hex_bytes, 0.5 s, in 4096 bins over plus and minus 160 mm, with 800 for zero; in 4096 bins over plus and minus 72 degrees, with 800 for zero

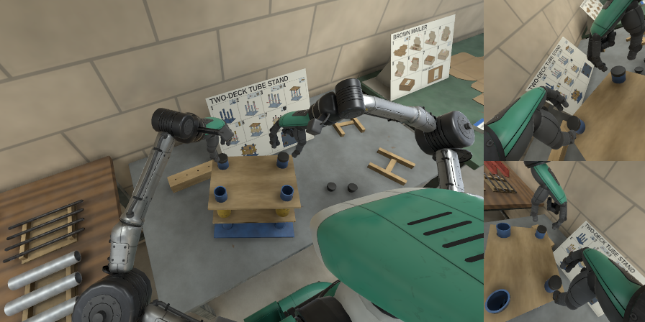R 103 494 426, -9 99 -10, -76 0 65, 46, tips 15 16 124, 24 77 126, 7 77 125, -10 40 66, -22 40 59. L -79 494 427, 9 100 0, -34 3 -94, 48, tips 15 -15 124, 24 -78 125, 6 -78 125, -10 -40 66, -21 -39 59. Base. Camera 770, -3 79 61, 100 4 0

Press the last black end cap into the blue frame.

2DA6BB5E777A914985838800800800800800800800800800800800800800800800B634378888128246CA6F8800800800800800800800800800800800800800800800800800800
